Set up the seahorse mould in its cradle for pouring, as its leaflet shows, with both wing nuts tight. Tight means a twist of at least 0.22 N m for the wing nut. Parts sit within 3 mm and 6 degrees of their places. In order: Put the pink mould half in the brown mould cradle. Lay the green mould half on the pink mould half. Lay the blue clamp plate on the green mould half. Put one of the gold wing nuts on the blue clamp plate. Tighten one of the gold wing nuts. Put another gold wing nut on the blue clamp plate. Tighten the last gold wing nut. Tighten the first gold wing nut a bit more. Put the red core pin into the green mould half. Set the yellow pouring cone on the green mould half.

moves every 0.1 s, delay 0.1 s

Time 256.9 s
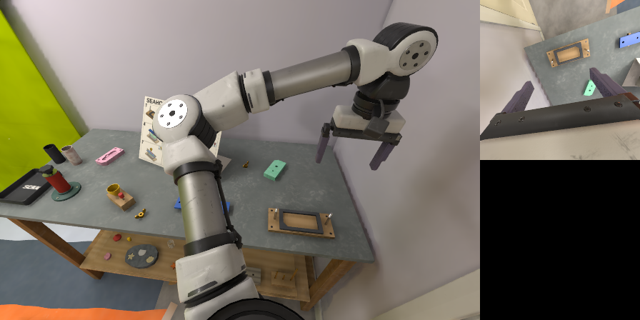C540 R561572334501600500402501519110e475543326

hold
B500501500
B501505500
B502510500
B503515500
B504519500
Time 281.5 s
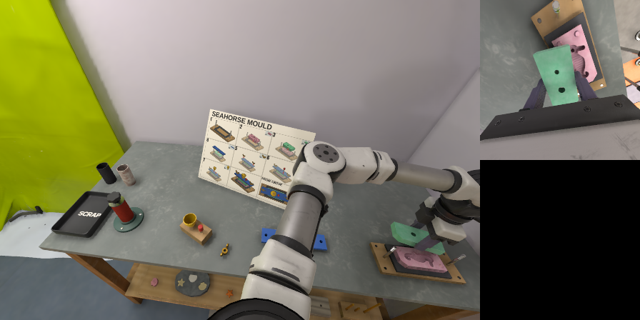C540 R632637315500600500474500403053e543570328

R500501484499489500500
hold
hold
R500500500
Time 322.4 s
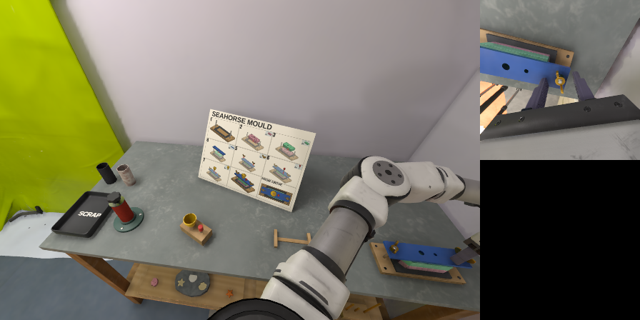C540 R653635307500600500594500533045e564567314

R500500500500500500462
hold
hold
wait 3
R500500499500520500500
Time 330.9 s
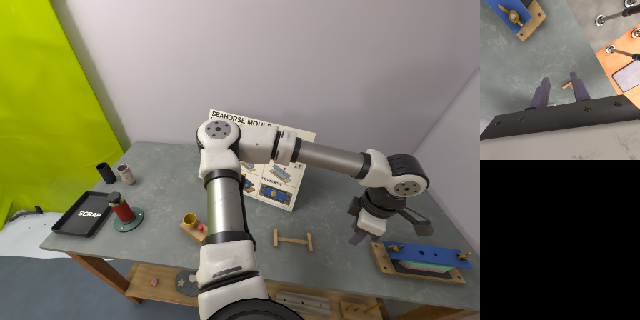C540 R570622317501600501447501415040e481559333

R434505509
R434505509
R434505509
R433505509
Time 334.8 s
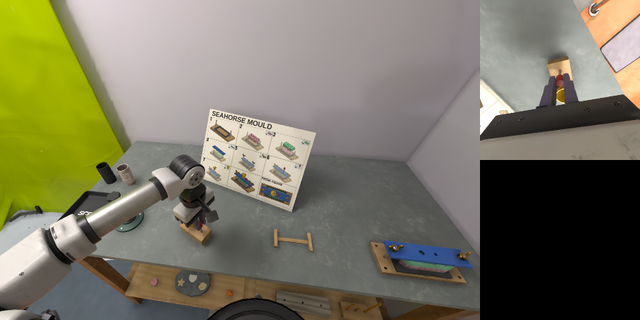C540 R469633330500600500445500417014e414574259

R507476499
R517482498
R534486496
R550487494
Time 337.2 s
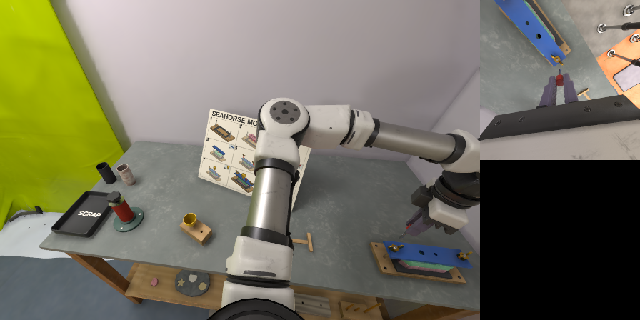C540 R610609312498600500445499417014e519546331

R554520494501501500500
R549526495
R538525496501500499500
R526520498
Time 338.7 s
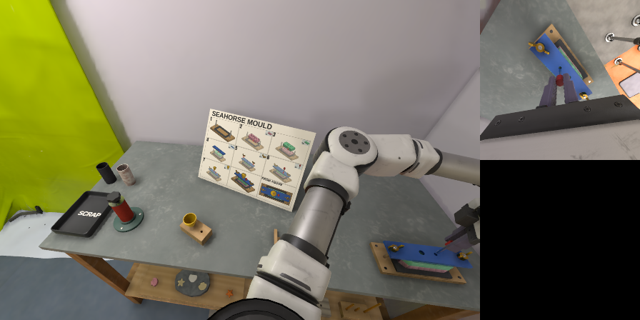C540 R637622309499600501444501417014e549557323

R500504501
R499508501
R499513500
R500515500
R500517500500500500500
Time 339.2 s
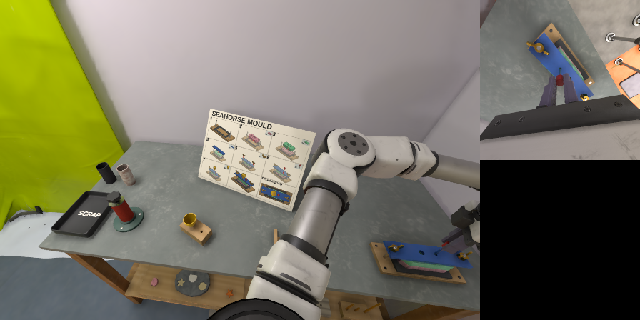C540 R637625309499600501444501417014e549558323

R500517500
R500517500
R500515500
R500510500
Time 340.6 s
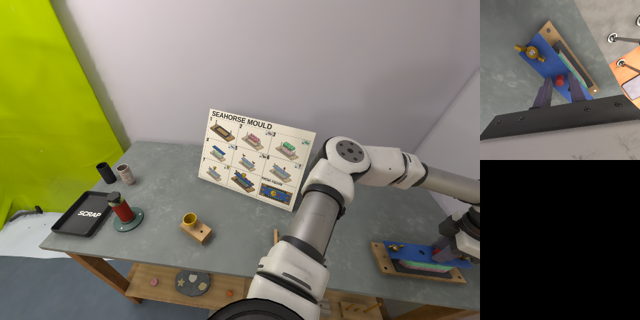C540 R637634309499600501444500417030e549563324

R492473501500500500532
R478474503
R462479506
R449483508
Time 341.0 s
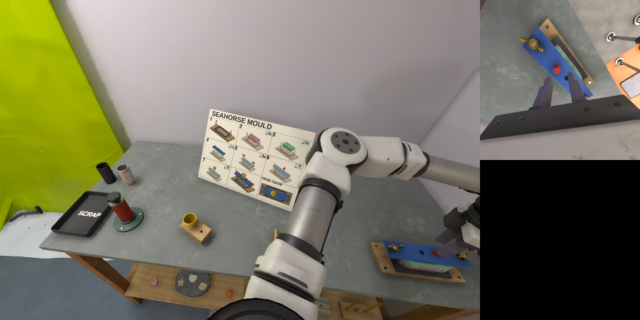C540 R630624310499600501444501417032e540555327

R441488509499500500500
R438494510
R437499510
R436501510
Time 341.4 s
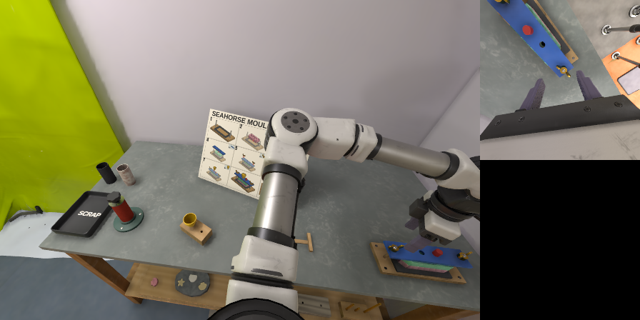C540 R608619314500600501444501417062e521551332

R436502510
R436502510
R436502510
R436502510
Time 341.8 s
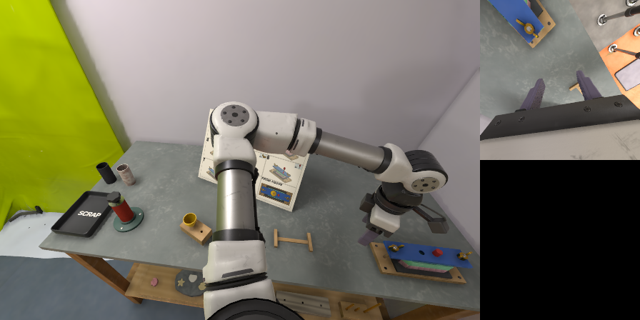C540 R577620318500600501444501417062e485549331

R436502510
R435503510
R435503510e434508469
R436502510499500500500
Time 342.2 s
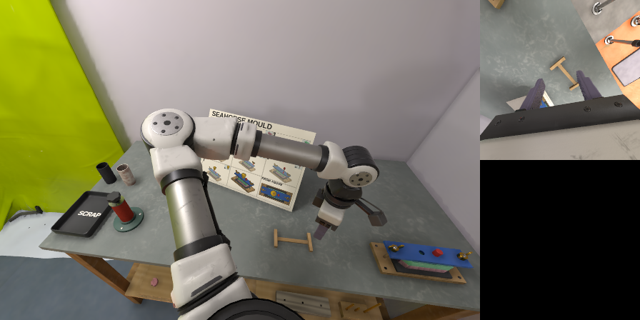C540 R553621322500600501445501417062e464549323

R436502510
R436503509
R436502509
R436502510
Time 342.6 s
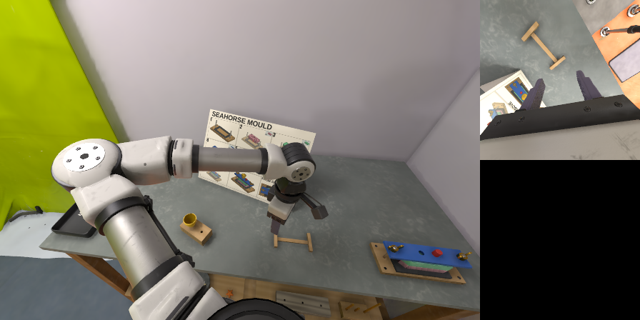C540 R522622326501600501444501417062e433555298

R436503510499499501500
R436503509
R437504510
R437506510
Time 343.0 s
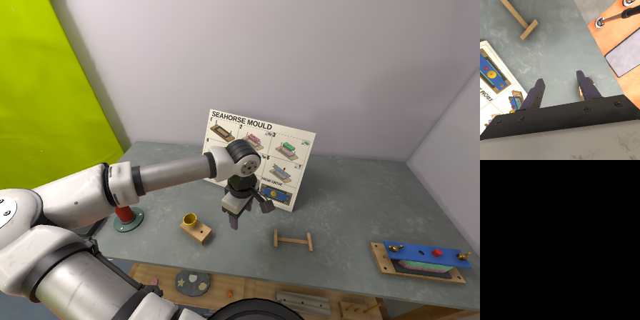C540 R494623330501600500445500416062e420559275

R438508511
R440510511
R448510510
R461508508
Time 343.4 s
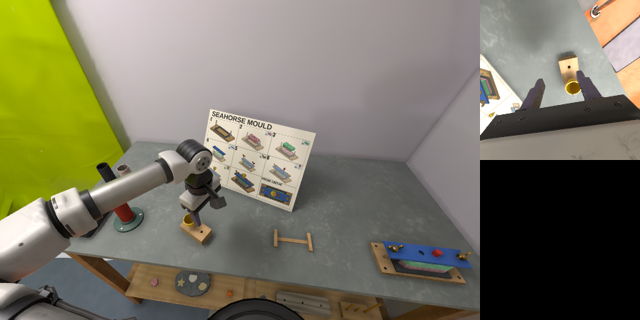C540 R471627334501600500445501416062e416563263

R476505505
R490502503500500501500
hold
hold
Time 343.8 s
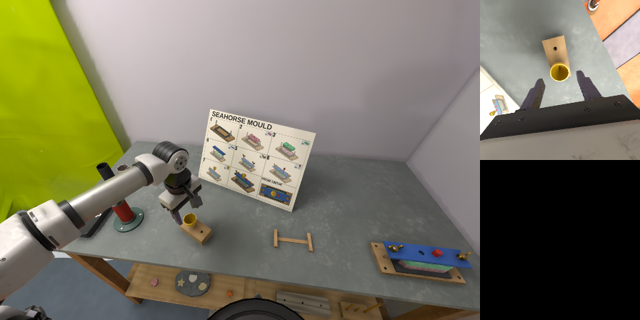C540 R459629337500600500445500416062e415564258

hold
R500510500
R500520499
R501523499
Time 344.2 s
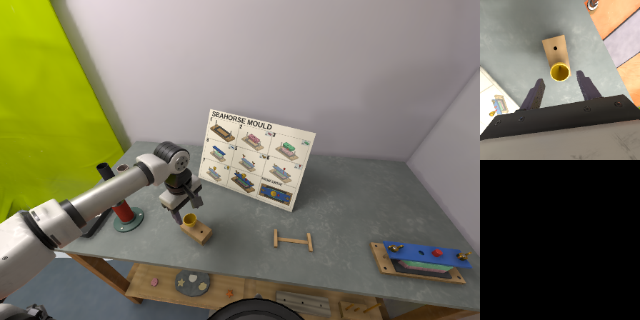C540 R459630337500600500445500416062e415565259

R501519500
R500511500
R500504500
hold
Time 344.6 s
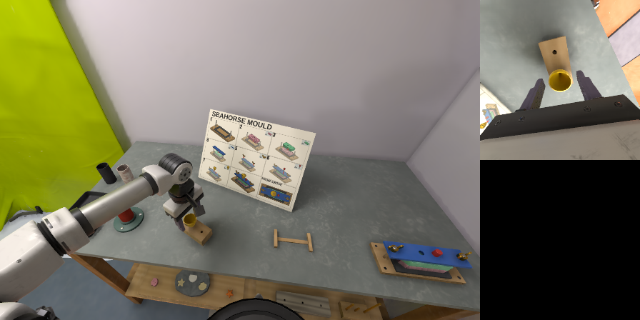C540 R460638337500600500445500416062e415569259

R500500500500500500460
R500500500500500500460
R500500500500500500460
hold
R500500500500500500460
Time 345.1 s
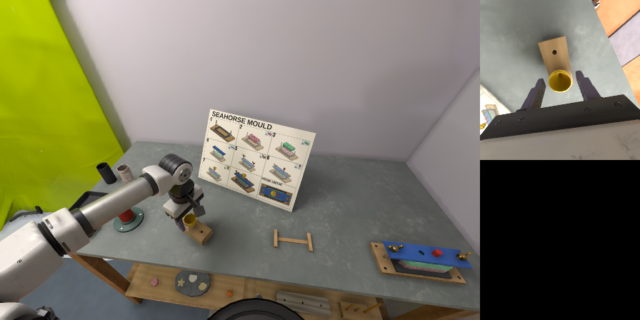C540 R460638337500600500445500416053e415569259

R500500500500500500460
R500500500500500500490
R500500500500500500490
R500500500500500500490
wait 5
R500489500
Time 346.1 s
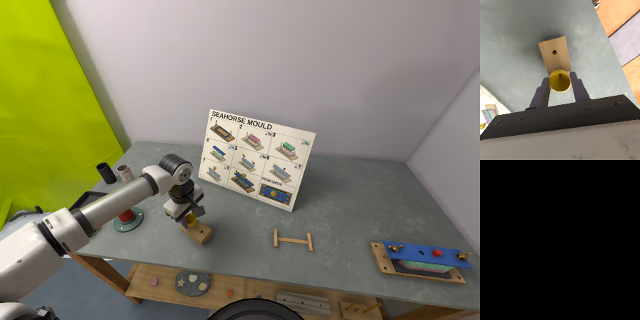C540 R460638337500600500445500416039e415569259

R500477500e501493499
R500472500e501490498
R503474500
R516480498
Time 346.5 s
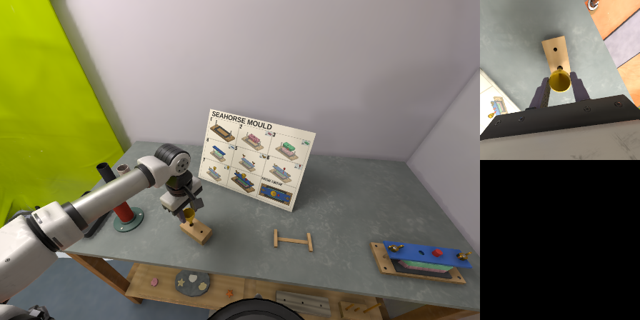C540 R460628337500600500445500416039e415564259

R532486496
R547488494
R558488492
R562488491
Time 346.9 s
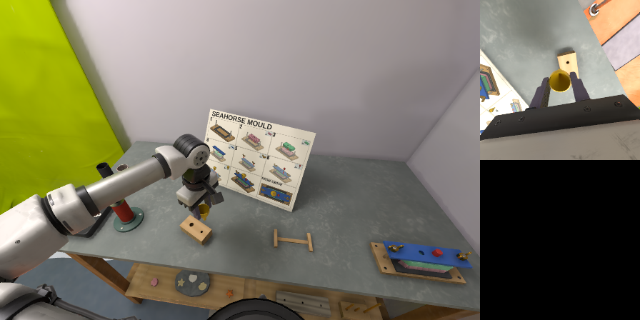C540 R479622334499600500445500416039e418559268

R563488491
R563488491
R563488491
R563487491
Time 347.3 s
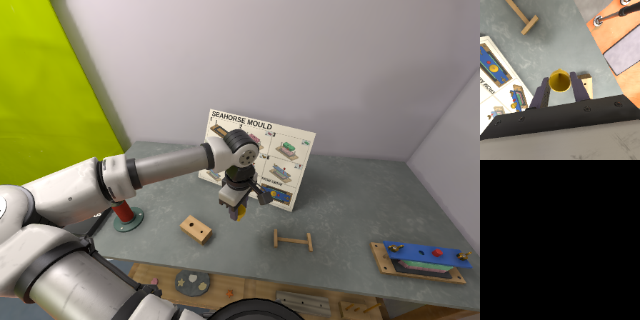C540 R506617330499600500445499416039e427553288

R563487491
R563488491
R563488492501501499500e546494547
R563488491e550502546
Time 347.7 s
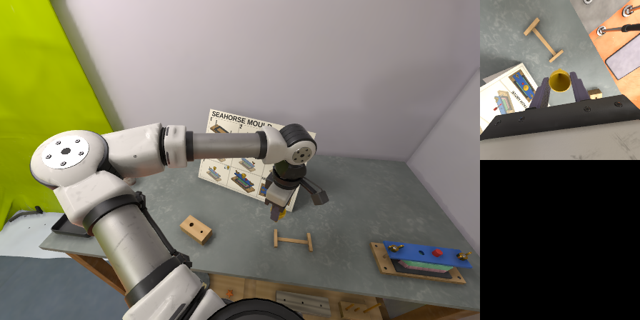C540 R530612327499600500445499416039e440547304

R563489491500500499500e555498540
R563491490e559499536
R563493490e561508534
R563496490e563506527
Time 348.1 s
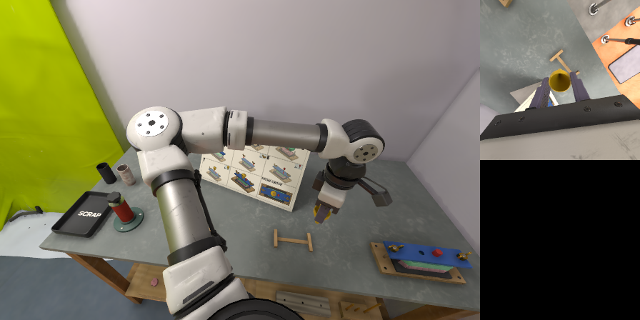C540 R557607323499600500445500417039e464547323

R563499490
R563499489
R563500489
R563501490
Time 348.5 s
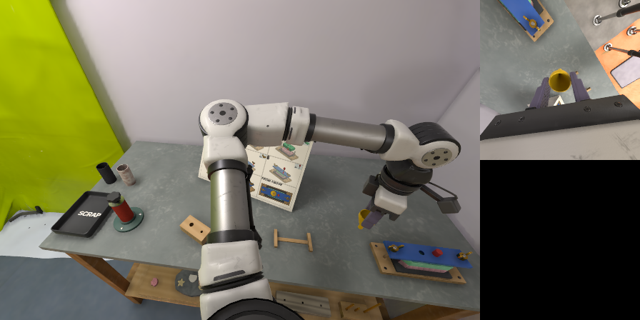C540 R585607318499600499445499417039e492547332

R563501490
R560504490
R557510491501500499500
R550521492
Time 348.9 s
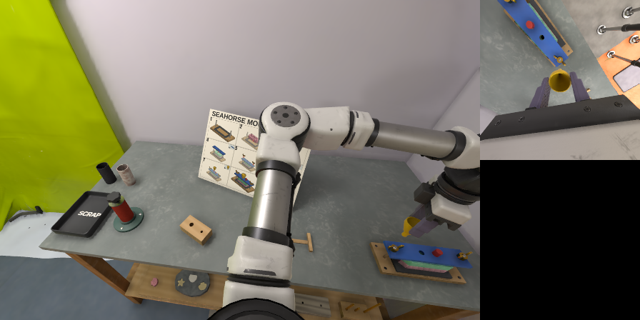C540 R611608314499600499445499417039e520548331

R541530493
R528531495
R517526497
R507515499
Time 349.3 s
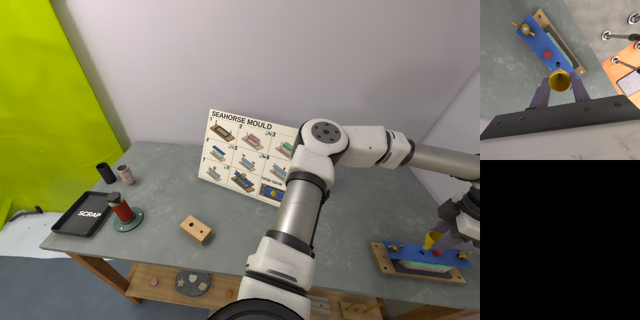C540 R627620310499600500445499417039e538555328

hold
hold
R500500501
R500501501
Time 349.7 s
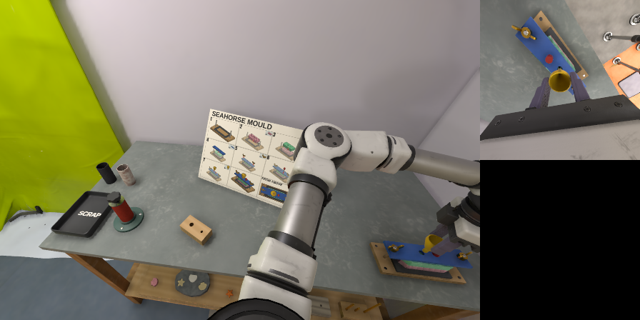C540 R628622310500600500445500417039e540557328

R500504501
R499508501
R499511500
R500512500
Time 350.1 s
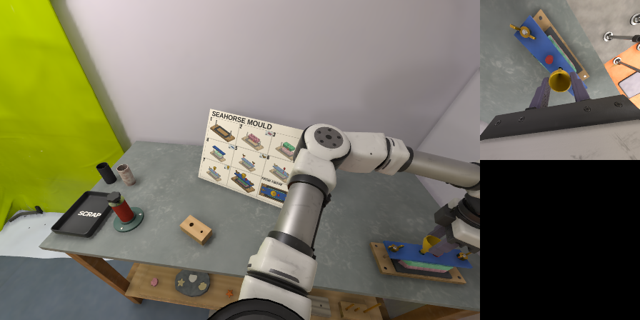C540 R628624310500600500445500417039e540558328

R500513500
R500513500
R500508500
hold
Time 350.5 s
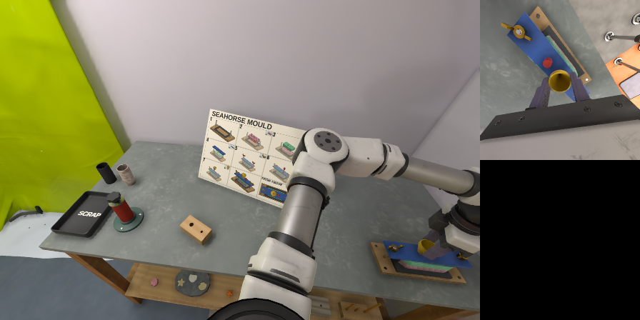C540 R628630310500600500445500417039e540561328

hold
R500501500500500500517
hold
hold
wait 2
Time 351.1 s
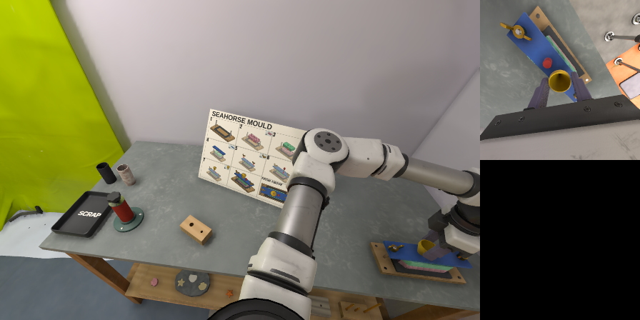C540 R628630310500600500445500417050e540561328

hold
R500493500
R500480500
R497467498
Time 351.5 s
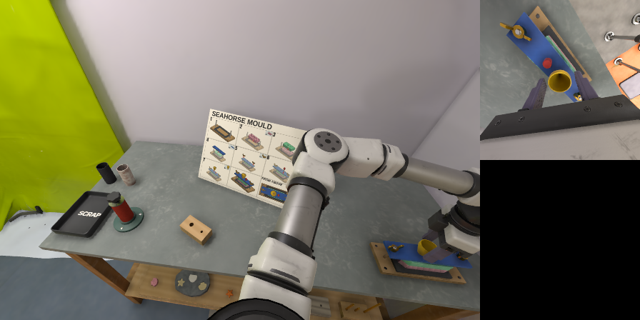C540 R628629310500600500445500417056e540560328

R491458494
R488459492
R489467492
R493479495
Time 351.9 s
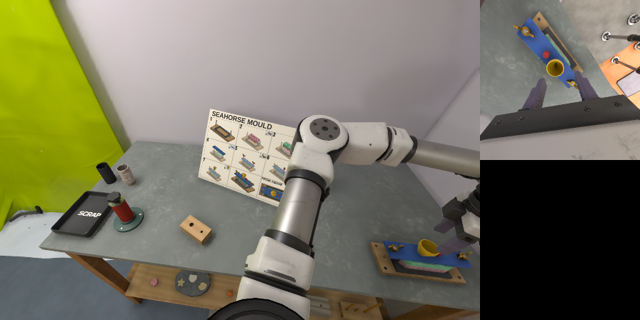C540 R625613308500600500445500417056e537552328

R497491498
hold
hold
hold
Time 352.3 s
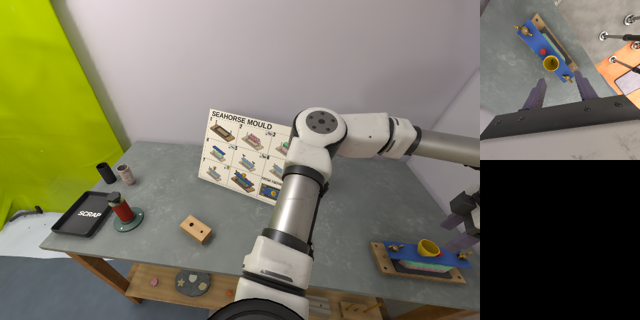C540 R623607307500600500445500417056e535549327

hold
hold
hold
hold
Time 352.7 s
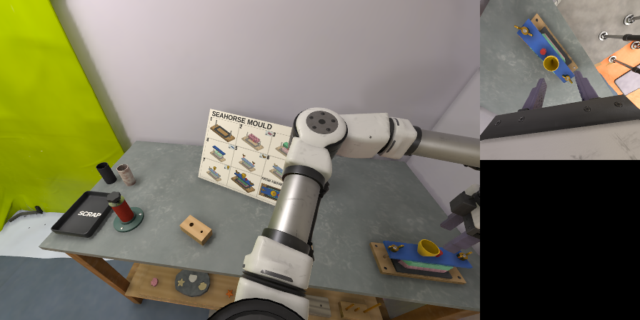C540 R623607307500600500445500417056e535549327

hold
hold
hold
hold
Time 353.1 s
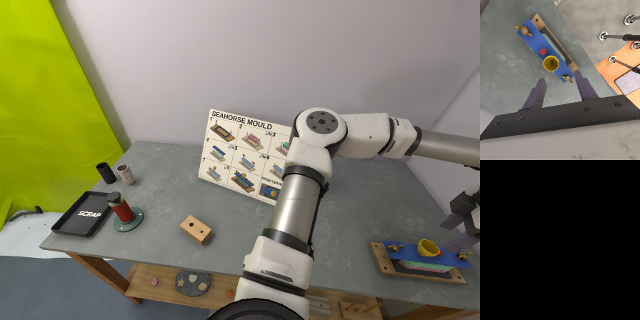C540 R623607307500600500445500417056e535549327

done
